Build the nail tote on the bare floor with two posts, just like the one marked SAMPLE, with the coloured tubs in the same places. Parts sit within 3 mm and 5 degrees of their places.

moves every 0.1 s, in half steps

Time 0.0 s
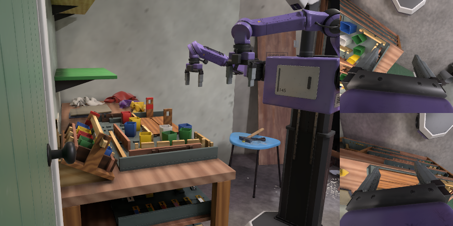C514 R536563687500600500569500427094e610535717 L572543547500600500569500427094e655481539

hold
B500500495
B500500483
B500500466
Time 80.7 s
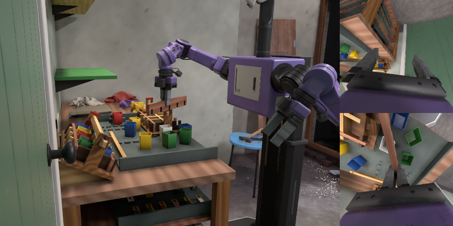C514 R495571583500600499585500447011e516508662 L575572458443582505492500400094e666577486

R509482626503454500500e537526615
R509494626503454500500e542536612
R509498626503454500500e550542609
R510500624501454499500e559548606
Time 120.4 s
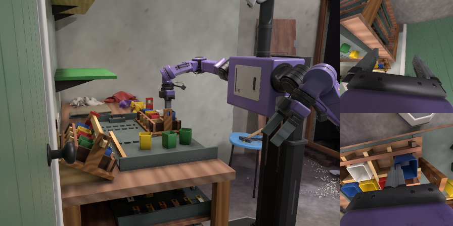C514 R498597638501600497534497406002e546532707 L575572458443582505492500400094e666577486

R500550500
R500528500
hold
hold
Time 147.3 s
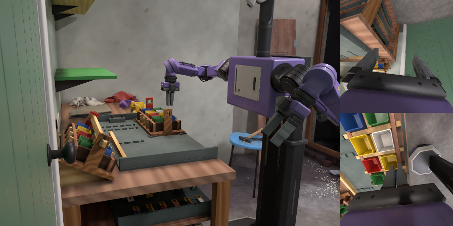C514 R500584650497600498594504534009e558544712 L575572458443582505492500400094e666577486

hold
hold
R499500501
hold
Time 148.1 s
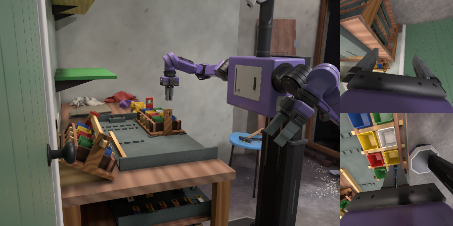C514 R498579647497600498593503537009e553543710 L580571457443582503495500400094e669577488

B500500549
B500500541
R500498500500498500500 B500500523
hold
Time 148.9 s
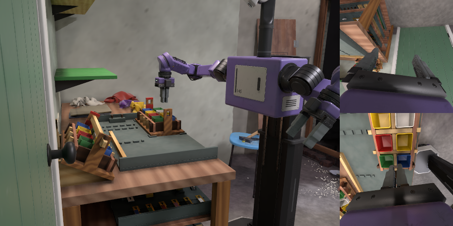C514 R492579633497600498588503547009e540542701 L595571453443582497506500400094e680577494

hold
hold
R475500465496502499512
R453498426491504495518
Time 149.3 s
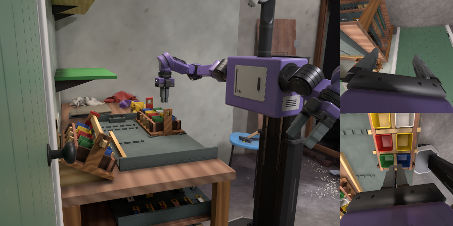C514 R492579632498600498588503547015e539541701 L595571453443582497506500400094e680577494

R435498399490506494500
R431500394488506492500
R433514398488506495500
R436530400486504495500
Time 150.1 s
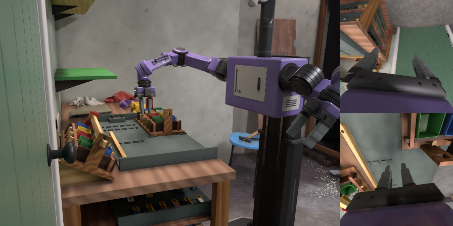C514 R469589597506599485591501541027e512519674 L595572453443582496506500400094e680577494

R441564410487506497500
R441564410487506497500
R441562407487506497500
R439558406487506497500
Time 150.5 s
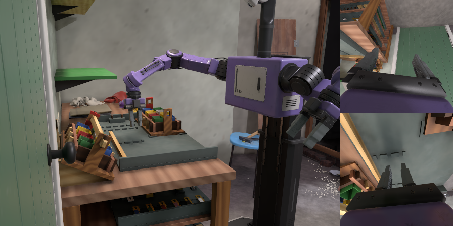C514 R458600581508597478593501538027e504523656 L595571453443582496506500400094e680577494

R438542402487506497500e475554392
R435526399487506497500
R438522404488504495500
R445528414490504496500
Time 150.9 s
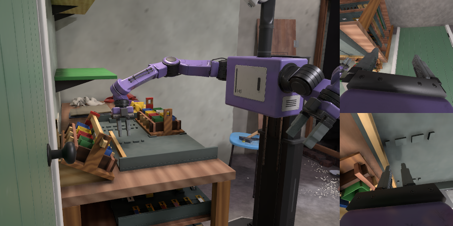C514 R447606564511595471594500535027e501532634 L595571453443582496506500400094e680577494

R465524443491504498500
R481514470
hold
hold
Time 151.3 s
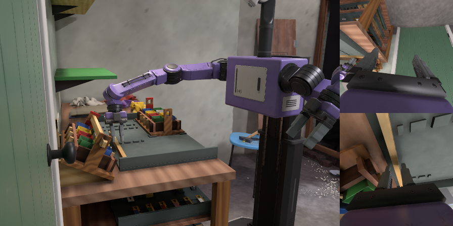C514 R442609556512594468594500534027e502539622 L595572453443582497506500400094e680577494

R500500500
hold
hold
hold
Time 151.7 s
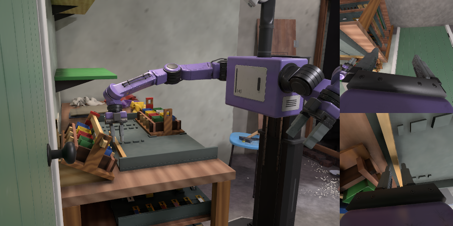C514 R442609556512594468594500534027e502539622 L595572453443582497506500400094e680577494

R500514500
R499528499
R497542497
R497540497
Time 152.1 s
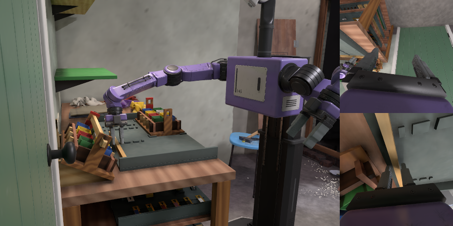C514 R442612556512594468594500534027e503542620 L595571453443582497506500400094e680577494

R499528499
hold
hold
hold
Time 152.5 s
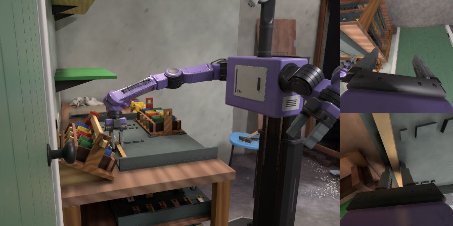C514 R442617556512594468594500534027e504544618 L595572453443582497506500400094e680577494

R500500500500498500480
hold
hold
R500500500
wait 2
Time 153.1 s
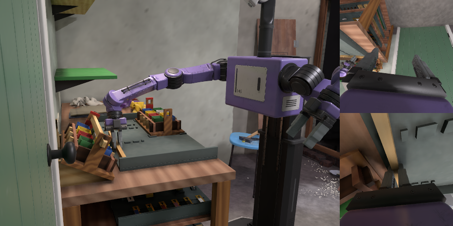C514 R442617556512594468594500534015e504544618 L595572453443582497506500400094e680577494

R500494500
R500482500
R504444501
R514408499
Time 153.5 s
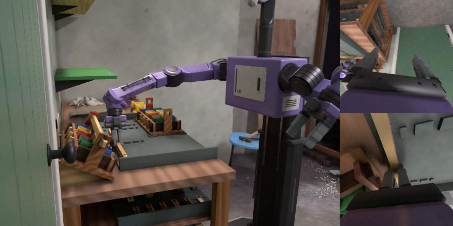C514 R442612556512594468594500534015e503542619 L595572453443582497506500400094e680577494

R542394498
R576406496e491418591
R604426494e497426591
R617440492e505436579
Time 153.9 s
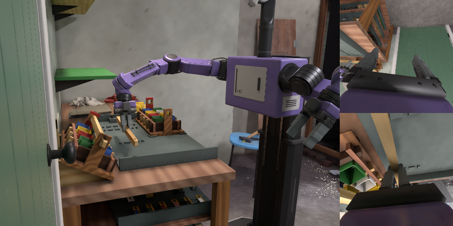C514 R455596555511594468594501534015e501527634 L595572453443582497506500400094e680577494

R623446491e509442565
R623450491e513448554
R623448491e515450543
R621450490e518452534
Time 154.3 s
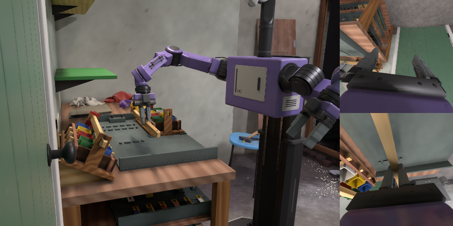C514 R477587553511594467594501534015e503517645 L595572453443582497506500400094e680577494

R623450489e517454526
R621450490e518456522
R623450491e519456514
R623458491e519458509
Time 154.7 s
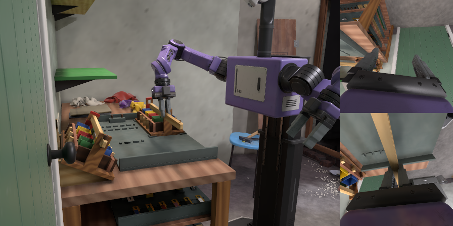C514 R496579551511594467594501534015e507509649 L595572453443582497506500400094e680577494

R617486492e514468496
R609524492e506480487
R589566493e497498473
R569586495e491510465
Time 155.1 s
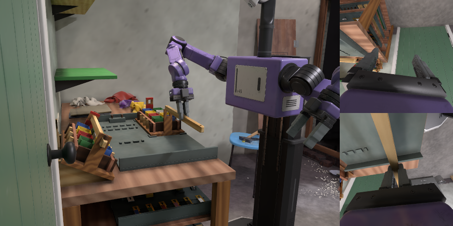C514 R516581550511594468594500534015e508504647 L595571453443582497506500400094e680577494

R541570496e490514475
R520536499
hold
R501500501
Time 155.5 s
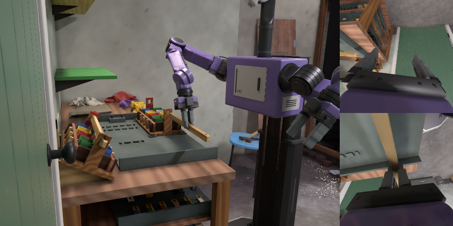C514 R521590549512594468594500534015e507506644 L595572453443582497506500400094e680577494

hold
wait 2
R493502517
R487502536500502500500
R484502545
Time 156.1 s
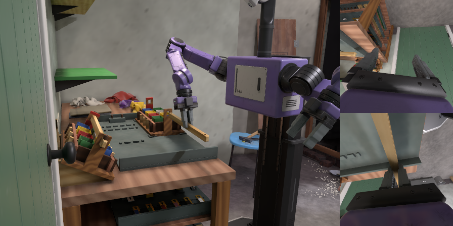C514 R520590550512594468594500534015e507506647 L595572453443582497506500400094e680577494

R485500541
R485500541
R483500544
R478500561e512520567
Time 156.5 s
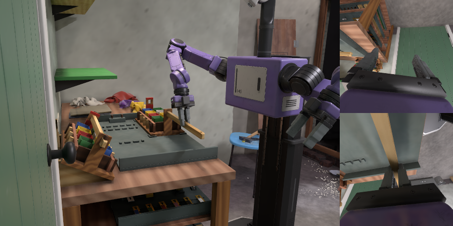C514 R517590559512594467594500534015e508508655 L595572453443582497506500400094e680577494

R472500577e518530585
R467500591
R465500597
R463500598
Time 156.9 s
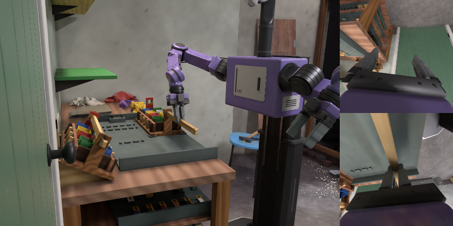C514 R511591574512594467594500533015e513514672 L595571453443582497506500400094e680577494

R466500598
R465500597
R466500595
R468500587
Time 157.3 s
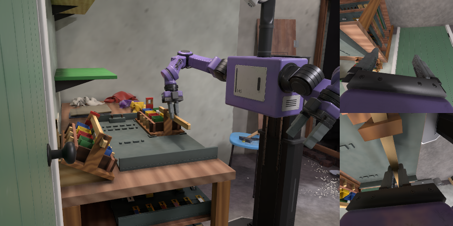C514 R506590590512594467594500534015e523524689 L595572453443582497506500400094e680577494

R473502575
R479502556
R484502542
R489502528
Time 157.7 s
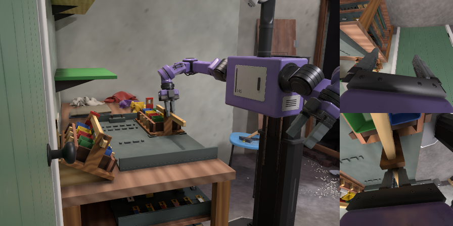C514 R501591603512594467594500534015e531534697 L595571453443582497506500400094e680577494

R493502517
hold
hold
hold
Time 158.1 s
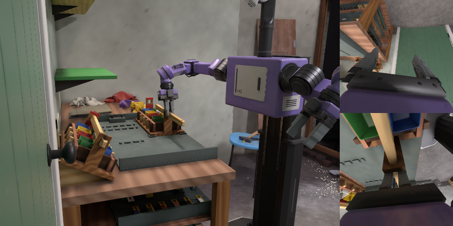C514 R500591605512594468594500534015e532536698 L595572453443582497506500400094e680577494

R499502501500500500540
R499502501500500500540
R499502501500500500540
R499500501500500500524
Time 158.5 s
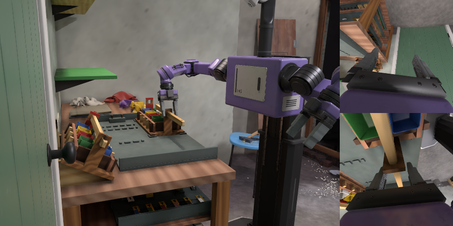C514 R500591605512594468594500534056e533536698 L595572453443582497506500400094e680577494

hold
hold
R499500504
R488500535
R473500570
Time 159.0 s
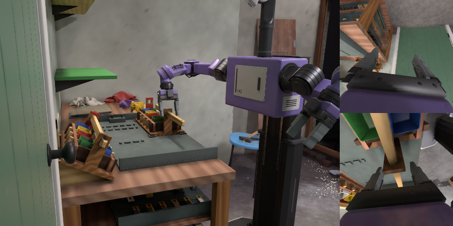C514 R500591607511594468594500534072e534537698 L595572453443582497506500400094e680577494

R464500594
R466502595
R477502568
R489502533
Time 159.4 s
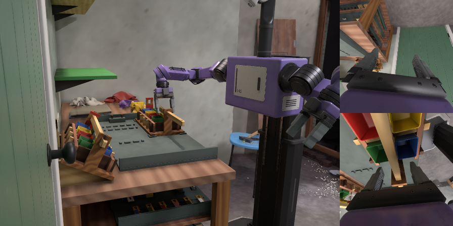C514 R494591623511594467594500534072e544549702 L595571453443582497506500400094e680577494

hold
hold
hold
hold
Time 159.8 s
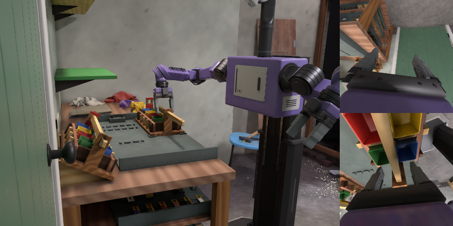C514 R494591623511594468594500534072e544549703 L595572453443582497506500400094e680577494

hold
hold
R499498501500500500468
R499498501500498500460
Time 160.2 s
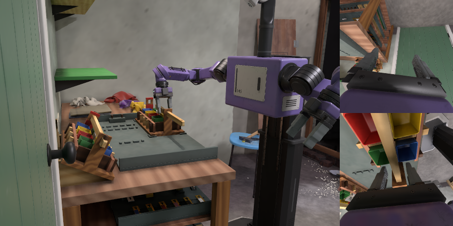C514 R494591624511594468594500534036e544549703 L595572453443582497506500400094e680577494

R499498501500498500460
R500498500500500500477
hold
R500498503
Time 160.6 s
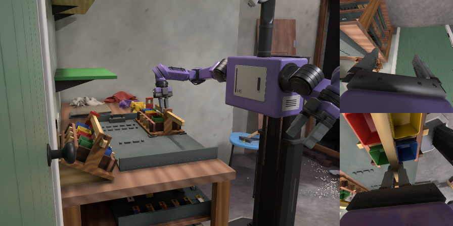C514 R493591624512594468594500534015e544549703 L595572453443582497506500400094e680577494

R495498514
R489498530
R481498555
R473500572
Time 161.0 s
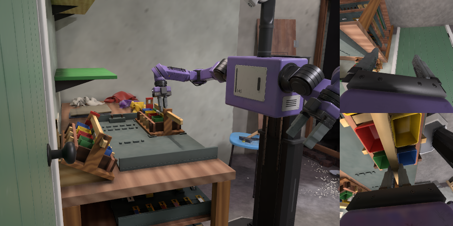C514 R492591628511594468594500534015e546551703 L595572453443582497506500400094e680577494

R470500585
R468500590
R468498587
R471498581
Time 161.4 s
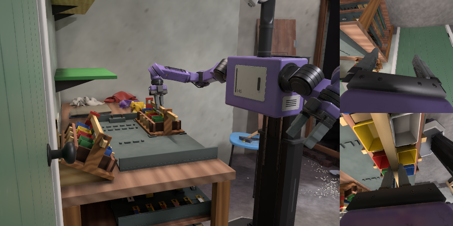C514 R486591646512594468594500534015e551554704 L595571453443582497506500400094e680577494

R476498567
R480500552
R485500538
R488500532
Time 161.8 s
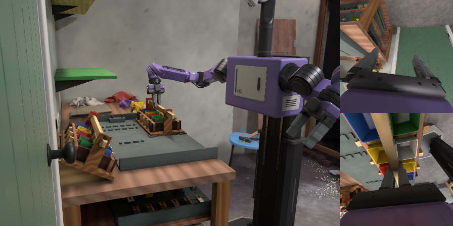C514 R482591655512594468594500534015e552554704 L595571453443582497506500400094e680577494

R489498533
R487498536
R487500539
R487500536
